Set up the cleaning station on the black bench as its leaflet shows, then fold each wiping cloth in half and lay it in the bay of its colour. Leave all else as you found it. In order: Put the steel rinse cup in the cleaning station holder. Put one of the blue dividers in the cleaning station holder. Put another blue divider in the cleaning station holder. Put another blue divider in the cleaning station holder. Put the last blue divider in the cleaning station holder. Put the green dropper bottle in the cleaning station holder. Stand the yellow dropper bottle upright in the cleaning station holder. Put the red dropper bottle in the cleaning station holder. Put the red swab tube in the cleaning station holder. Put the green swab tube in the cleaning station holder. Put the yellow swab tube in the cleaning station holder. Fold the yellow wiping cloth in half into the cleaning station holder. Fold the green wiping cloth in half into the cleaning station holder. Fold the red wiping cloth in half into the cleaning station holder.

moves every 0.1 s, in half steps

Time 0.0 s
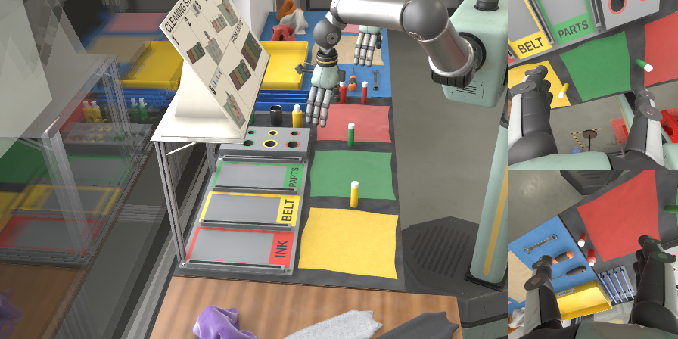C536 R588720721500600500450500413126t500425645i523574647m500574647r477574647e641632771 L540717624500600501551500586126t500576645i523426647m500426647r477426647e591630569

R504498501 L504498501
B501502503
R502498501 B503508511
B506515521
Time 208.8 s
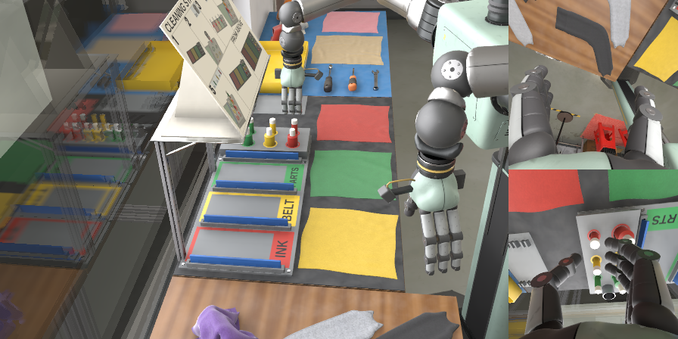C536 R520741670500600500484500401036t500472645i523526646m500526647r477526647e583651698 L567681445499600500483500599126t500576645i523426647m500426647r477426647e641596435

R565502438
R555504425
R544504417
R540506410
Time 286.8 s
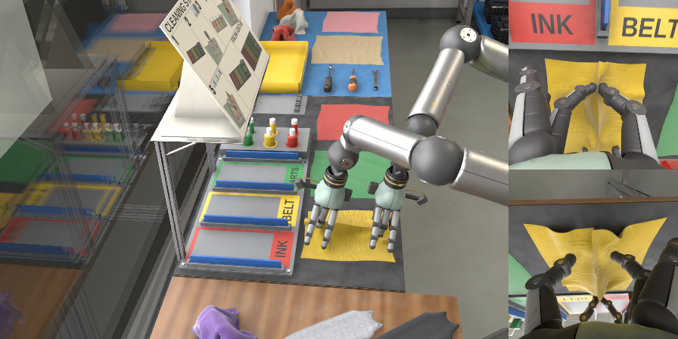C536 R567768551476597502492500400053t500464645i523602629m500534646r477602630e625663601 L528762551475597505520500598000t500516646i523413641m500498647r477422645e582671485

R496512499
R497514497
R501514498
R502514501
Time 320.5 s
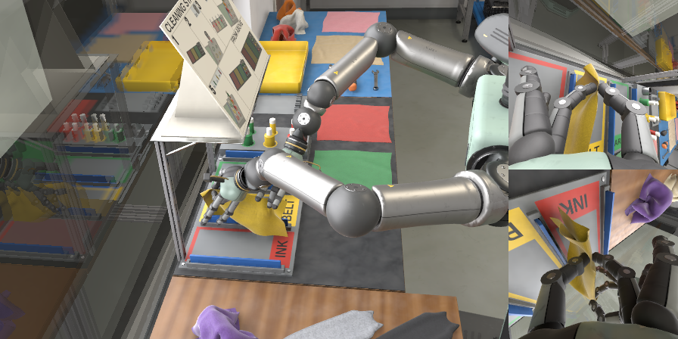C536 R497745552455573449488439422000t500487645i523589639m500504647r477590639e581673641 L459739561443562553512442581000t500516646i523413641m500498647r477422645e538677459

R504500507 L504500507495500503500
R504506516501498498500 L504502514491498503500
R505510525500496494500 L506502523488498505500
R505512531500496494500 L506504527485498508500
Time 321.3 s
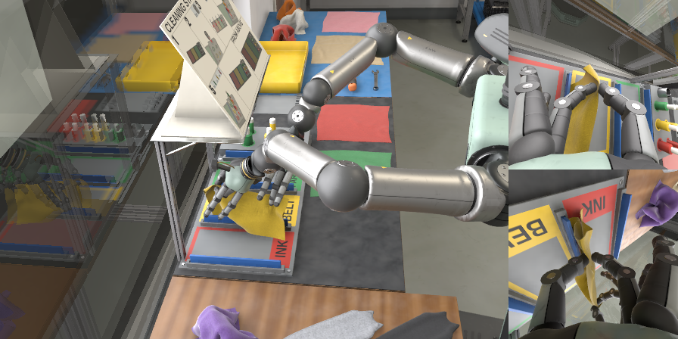C536 R498750562462577449488441420000t500487645i523589639m500504647r477590639e583675645 L461742570437567540514459590000t500516646i523413641m500498647r477422645e535673474

R505510531505498497500 L506508529485498502500
R507512531507498498500 L507510531485500502500
R507510531507500498500 L507512531485500502500
R508512530507500498500e504492501 L508512530485500500500
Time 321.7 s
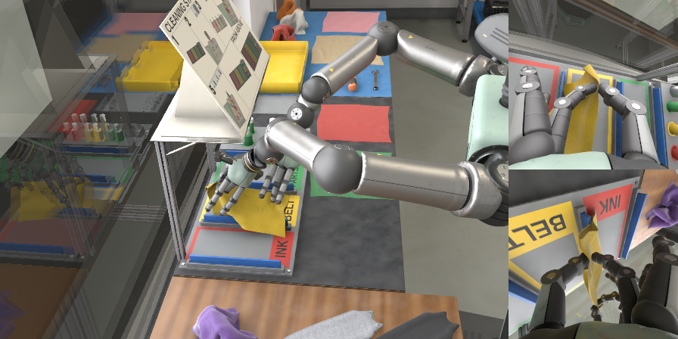C536 R499753569464580451488444418000t500487645i523589639m500504647r477590639e585675647 L461745576436570532514469594000t500516646i523413641m500498647r477422645e534672486

R506510529508500500500 L507512531488502498500
R506510527510500501500 L507514531489502496500
R506512527511502499500 L507516531487502496500
R508514528509502499500 L508518530487502496500
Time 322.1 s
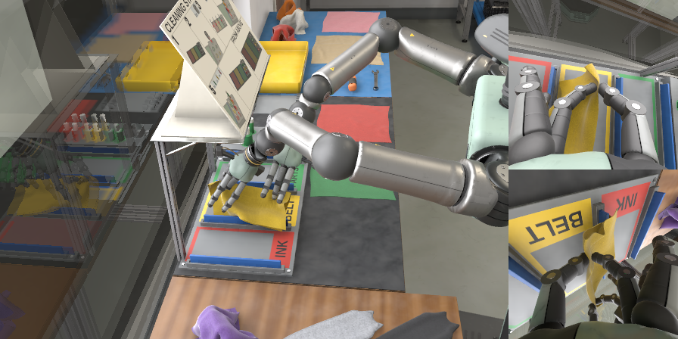C536 R500756575464583457487450414000t500487645i523589639m500504647r477590639e586673647 L463749583438574526515478596000t500516646i523413641m500498647r477422645e534673498

R508512528508500500500 L506520529487500496500
R507510525508500500500 L504520526489500495500
R506512523508500500500 L505522525489502495500
R506512523508502500500 L506524523490502493500
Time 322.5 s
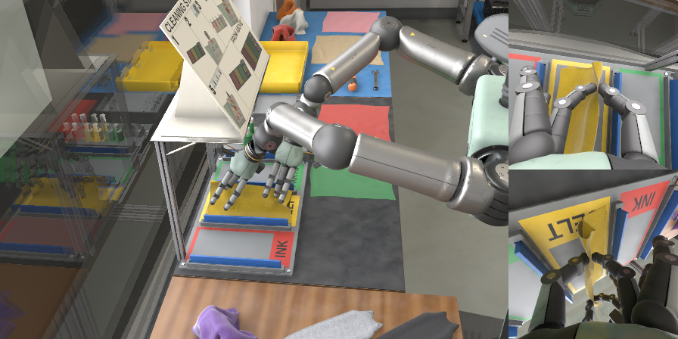C536 R501759581464585462487455412000t500487645i523589639m500504647r477590639e587673649 L463754589442579520515486598000t500516646i523413641m500498647r477422645e535675510

R506512523508502500500 L506524523490500493500
R506510523508500500500 L504520520491500495500
R505508518506500500500 L505518516493502496500
R505506512504500501500 L503512511495502496500
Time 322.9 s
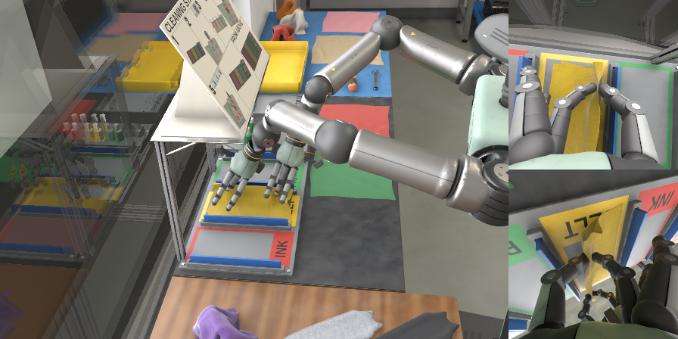C536 R502762586464587467486460409000t500487645i523589639m500504647r477590639e587672649 L464759594446583514515493599000t500516646i523413641m500498647r477422645e538680521

L501504504
L502500499
hold
hold
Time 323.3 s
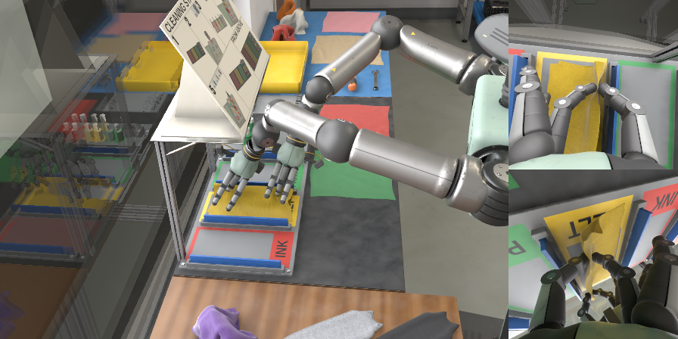C536 R502762587464587468487461409000t500487645i523589639m500504647r477590639e587672650 L464760595447583514515494599000t500516646i523413641m500498647r477422645e539680522

hold
hold
R501498496 L501498496
hold
L501498496
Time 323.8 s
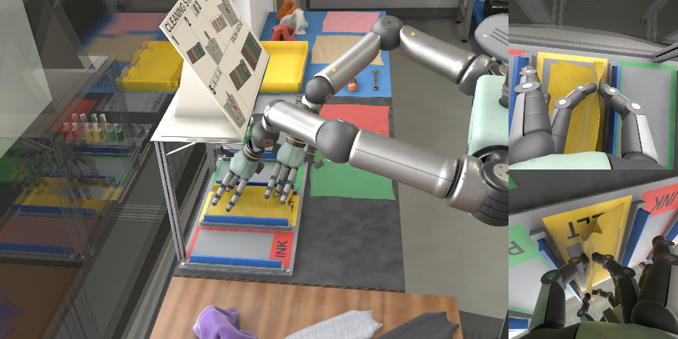C536 R502762586464587468487461409000t500487645i523589639m500504647r477590639e587672649 L464760594447583514515493599000t500516646i523413641m500498647r477422645e538680522

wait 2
Lt500490496i500498498m500513493
Rt500501499i500504498m500499498 Lt500494497i500496497m500506496r500493497
Rt500495500i500510493m500509500r500510492 Lt500501499i500489492m500492499r500484491
Rt500491500i500511491m500515500r500509493 Lt500507499i500489492m500482500r500485491
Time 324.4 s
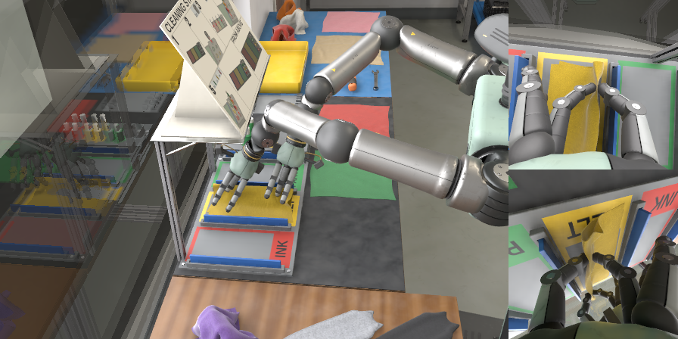C536 R502762586464587468487461409002t500486645i523594637m500506646r477591638e587672649 L464760594447583514515494599001t500515645i523412641m500497646r477415642e538680522

Rt500491500m500515500 Lt500508500i500485488m500481500r500487491
Ri500506495m500510500 Lm500487500r500488491
Lt500503500
Rr500504497 Li500496496
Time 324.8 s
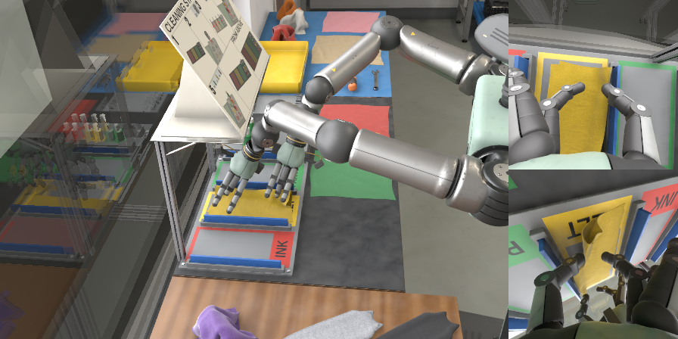C536 R502762587464587468487461409025t500478645i523603629m500521646r477596635e587672649 L464760594447583514515494599025t500522645i523400631m500479646r477400631e538680522

Li500497497r500498498
Rr500504497
R502498501r500504496 L502498499i500497498
L502498501
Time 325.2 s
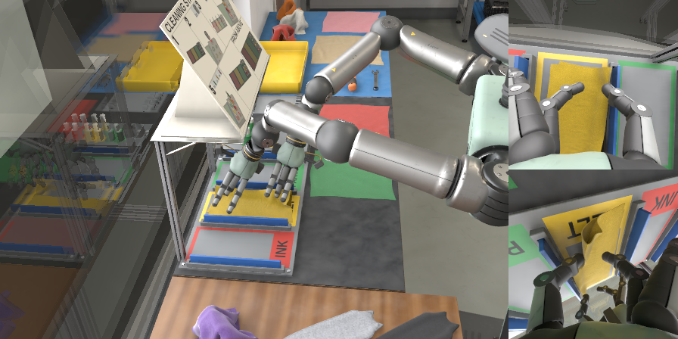C536 R502762587464587468487461409026t500477645i523603629m500521646r477600632e587672650 L464760594447583514515493599026t500522645i523399631m500479646r477398629e538680522

R503496503r500504496 L504496501
R503494509r500504496 L503494503
R504492516r500504496 L504492507
R506488521501500502500e510492509 L505488510501500502500
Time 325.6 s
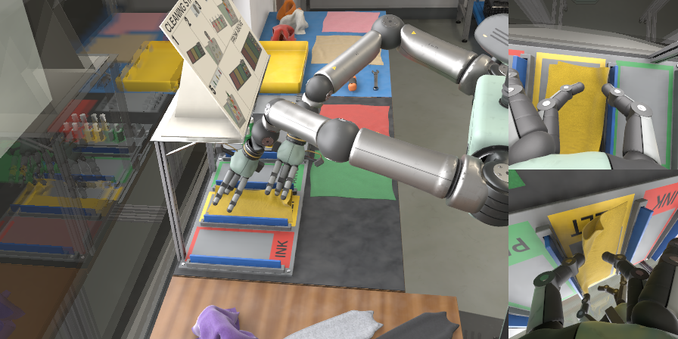C536 R503762589464587468487461409026t500477645i523603629m500521646r477599632e588672651 L464759596447583514515493599026t500522645i523398629m500479646r477398629e539680523

R507484523502500507500e514490515 L505484510500500506500
R509478519501500509500e517490518 L506476506500500506500
R512470514500500506500 L511470505502500507500
R516458509502500507500r500504496 L516464501501500509500
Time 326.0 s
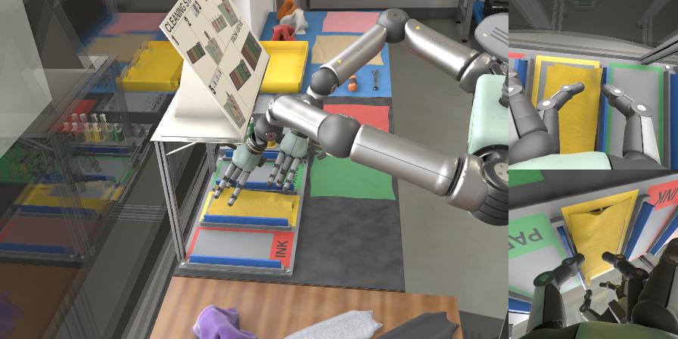C536 R504757593459586468489461409026t500477645i523603629m500521646r477599633e593669655 L465755598443581514516493599026t500522645i523398629m500479646r477398629e540677523

R520456504502500507500 L518466497502500507500
R513470500 L511476497501500504500
R505488497
Rr500504496 L501500498
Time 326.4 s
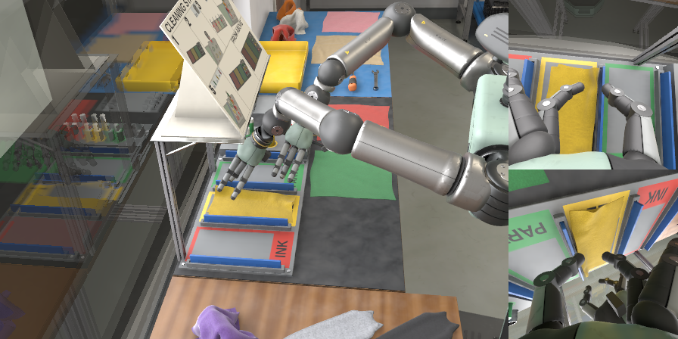C536 R507751594456585469490461408026t500477645i523603629m500521646r477598633e597666657 L468750598440579515516494599026t500522645i523398629m500479646r477398629e540674522

hold
hold
R507498498 L502496494
R511498499r500504496 L500498492498498499500
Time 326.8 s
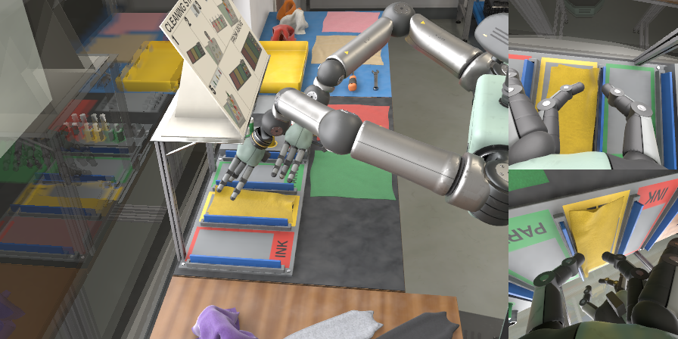C536 R507751594457585469490461408026t500477645i523603629m500521646r477598633e597666657 L467750598440579515516494599026t500522645i523398629m500479646r477398629e540674521

R513496498501502498500 L500498492
R513496498 L500500492498500499500
R513498498501500498500 L499498489498500501500
R513498498501500498500r500504496 L499500489498500501500
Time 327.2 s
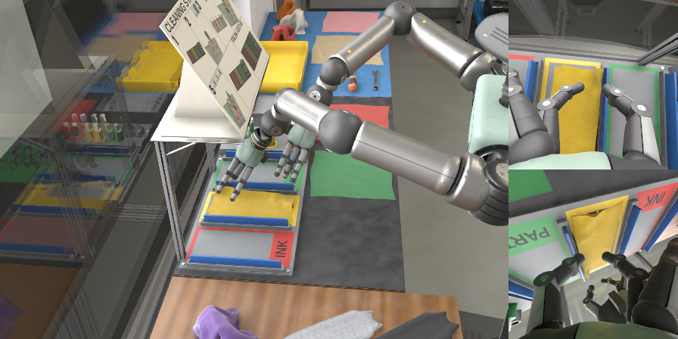C536 R509751594457585469489461408026t500477645i523603629m500521646r477598633e598665658 L467750596440579513515496599026t500522645i523398629m500479646r477398629e540674521

R513498498501500498500 L499500491498500499500
R513498498501500496500 L499500489496500499500
R511498497 L499500489
R511496497501502498500r500504496 L499500491498500499500
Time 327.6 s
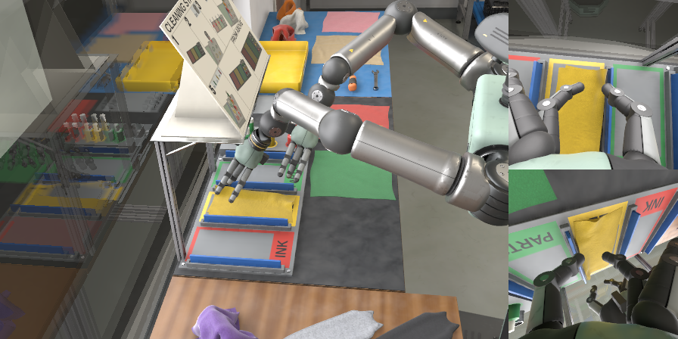C536 R512751594459586470488462408026t500477645i523603629m500521646r477598634e598665658 L466751594440579511515498599026t500522645i523398629m500479646r477398629e540674521

R513496500501502498500 L499500491498500499500
R513496500501500498500 L499500491496500499500
R513498498501500498500 L499500489
R511498497501500498500r500504496 L499502489498498499500
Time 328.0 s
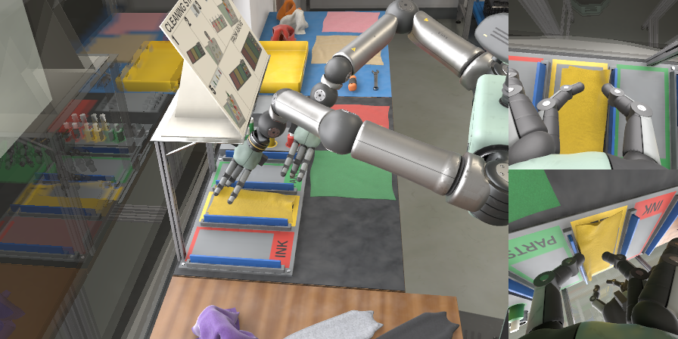C536 R514750594460587470486462408026t500477645i523603629m500521646r477597634e599664659 L466751593441580509515500599026t500522645i523398629m500479646r477398629e540674522

R509498497e498492493 L497504489496498499500
R509498497502500499500e498492493 L497504491
R511498499 L499504491498500499500
R509498499501500498500r500504497 L499506489496500499500
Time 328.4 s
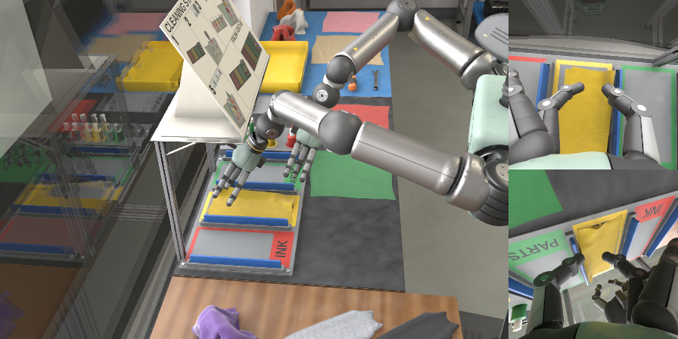C536 R516750594461588471486464408026t500477645i523603629m500521646r477597634e600663659 L464752591441581507514502599026t500522645i523398629m500479646r477398629e540675522

R509498499501500498500 L499506489
R509500499 L499504491498500499500
R509500499502498499500r500504496 L497504489498500499500
R509498499 L497504491496500499500
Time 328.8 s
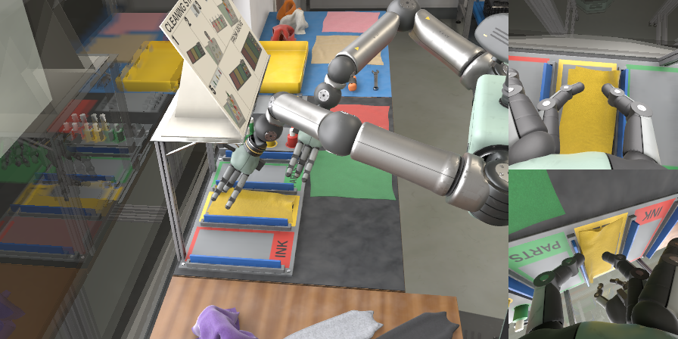C536 R518750594462588472486464408026t500477645i523603629m500521646r477600632e600662659 L464754589442581505514504599026t500522645i523398629m500479646r477398629e540676522

R509498499501500496500r500504497 L497504491496500499500
R509498499r500502498 L499506491
R509498499r500503497 L497506489498500499500
R509498499502500499500 L497504489496500499500
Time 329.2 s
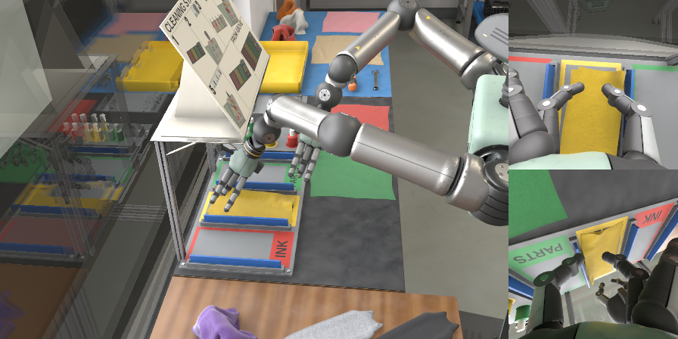C536 R520750594464589472485465407026t500477645i523603629m500521646r477601630e601662659 L463756587443582503515506599026t500522645i523398629m500479646r477398629e539677523

R507498498 L499504491
R507500498 L499504491499500498500
R509500499501498498500 L497506491497500497500
R509500499502498499500 L497506491
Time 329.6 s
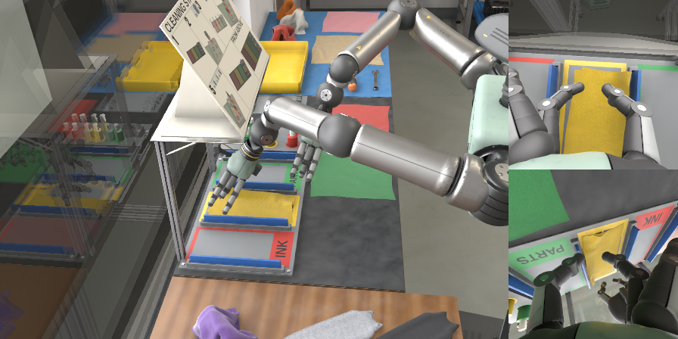C536 R521751594465590473486466407026t500477645i523603629m500521646r477603629e601662659 L462757586444583501515508599026t500522645i523398629m500479646r477398629e540678524

R508498500502500499500 L498506493498500499500
R509498499 L498506493496500499500
R507500498502500499500 L500508494
R506500500 L500508494498500499500
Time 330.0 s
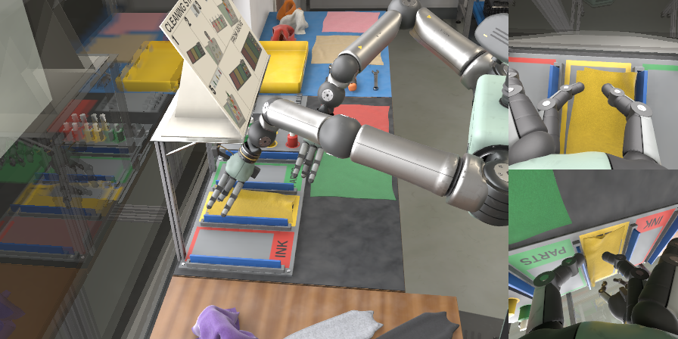C536 R522751594466590474485468406026t500477645i523603629m500521646r477603629e601661659 L461759585445583500515510598026t500522645i523398629m500479646r477398629e540679525

R507498498502500499500 L499508491498500499500
R507498498 L498506493496500499500
R507498498501498498500 L497506495
R508500500503498497500 L499508496498500499500
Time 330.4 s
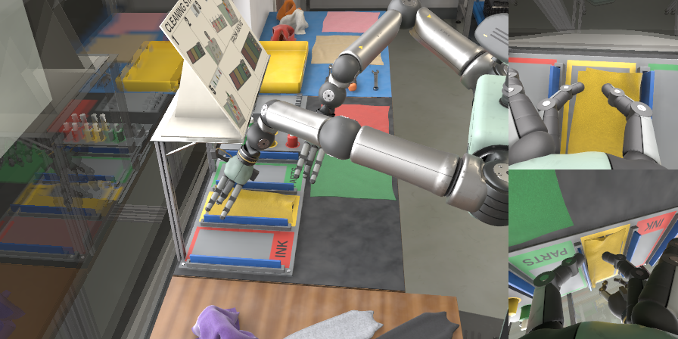C536 R524751594467591475486469406026t500477645i523603629m500521646r477603629e601661658 L460761584446584498515512598026t500522645i523398629m500479646r477398629e540681527

R507500498 L499510496498500499500
R507498496502500499500 L499510496496498499500
R507498498502500499500 L501508496
R507498498 L501508496498500499500
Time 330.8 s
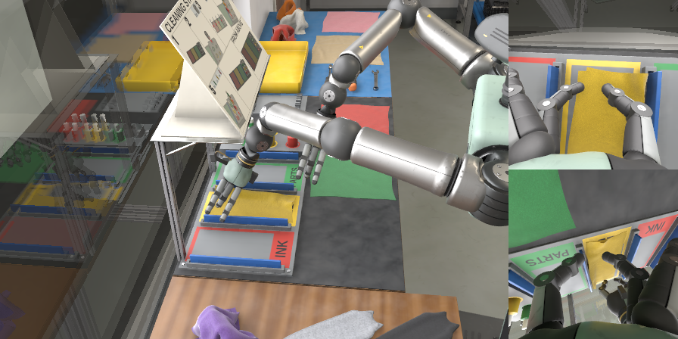C536 R525751594469592477486471405026t500477645i523603629m500521646r477603629e600660657 L459764583446584496514514598026t500522645i523398629m500479646r477398629e541683529

R507500498503500497500 L500508494498500499500
L499508496498500499500
hold
R502498499
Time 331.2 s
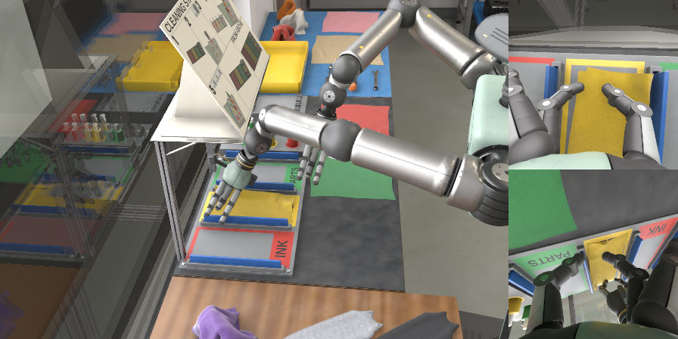C536 R525751594470593478485473405026t500477645i523603629m500521646r477603629e600659657 L459766583447585495514515598026t500522645i523398629m500479646r477398629e542685530

L503496497500500500500
hold
L503498497
L503500497
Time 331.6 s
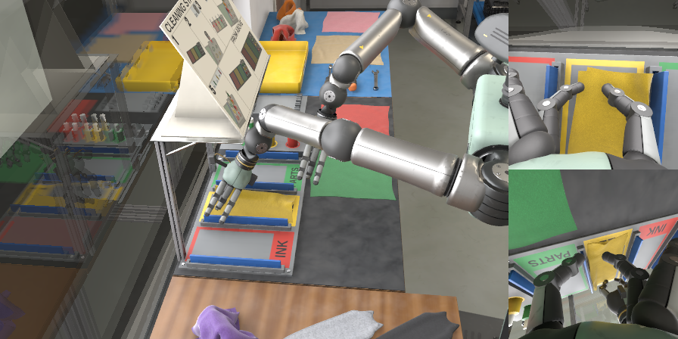C536 R526751594470593478485473405026t500477645i523603629m500521646r477603629e600659657 L459765583447585494514515598026t500522645i523398629m500479646r477398629e542685530

L503502497
L503502497
L503502497
hold
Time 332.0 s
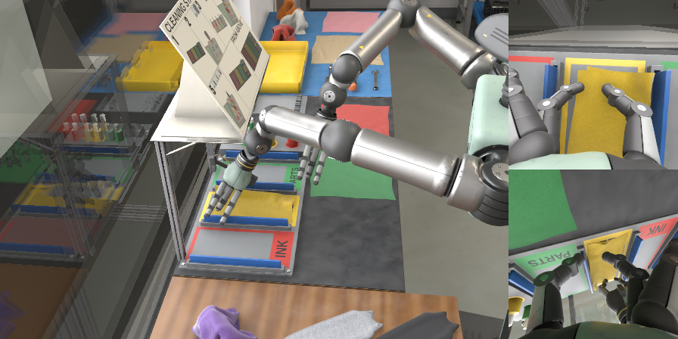C536 R526751594470593478485473405026t500477645i523603629m500521646r477603629e600659657 L459766583447585494514515598026t500522645i523398629m500479646r477398629e541686530

L501502496
L500502492
L501502490
L502500488
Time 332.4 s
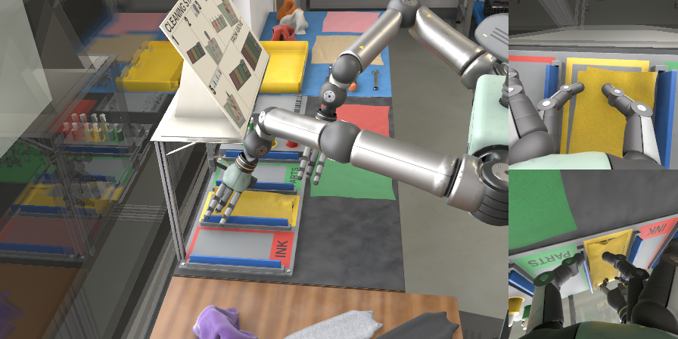C536 R526751594470593478485473405026t500477645i523603629m500521646r477603629e600659657 L459767581447585494514515598026t500522645i523398629m500479646r477398629e541686529

L502502488
L502502488
L500502487
L500502487
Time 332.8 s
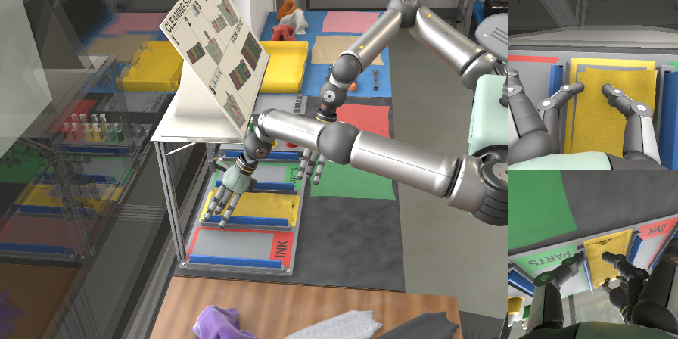C536 R526751594470593478485473405026t500477645i523603629m500521646r477603629e600659657 L458767579447584495514515598026t500522645i523398629m500479646r477398629e540685527

L501502490t500501500
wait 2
L503502497
hold
Rt500496500m500504500 L503498497t500506501m500496501
R501498496t500493500m500507500 L506486495t500511501m500493501
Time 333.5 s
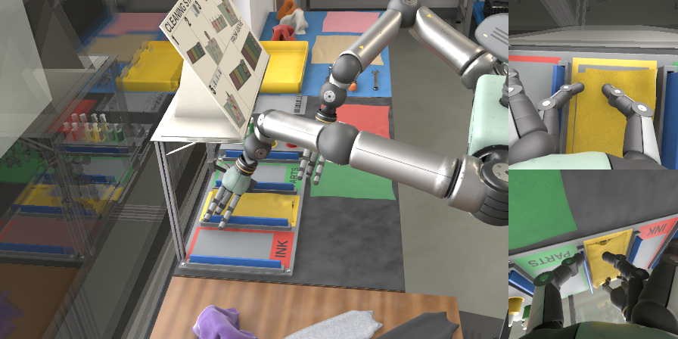C536 R526751594470593478485473405028t500477645i523603629m500522646r477603629e600659657 L458767579447584495514515598027t500523645i523398629m500478646r477398629e539684526

R502498488503500503500t500490500m500510500 L512474493504500501500t500515500m500490500e490492478
R501498477507500504500t500488500m500511500 L519460491507500504500t500513500m500489500e485480454
R501498463510500507500t500488500m500511500 L526454485513502506500t500510500m500488500
R499498449514502510500t500491500m500508500e470482449 L532452483516502509500m500492500
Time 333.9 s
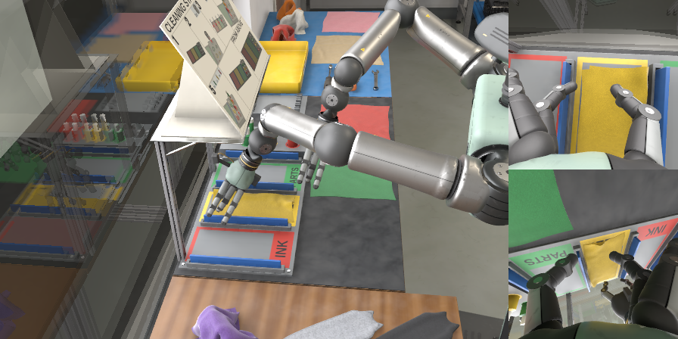C536 R525751590467593482486476404051t500465645i523603629m500534646r477603629e597658653 L462759577444583500515510598054t500538645i523398629m500466647r477398629e536679516

R497500441515502511500e462478432 L539456481519500508500
R497500436517502512500 L547460483519500508500
R495500436517502514500 L551466482515500505500
R495502434515502513500 L555472484512502502500
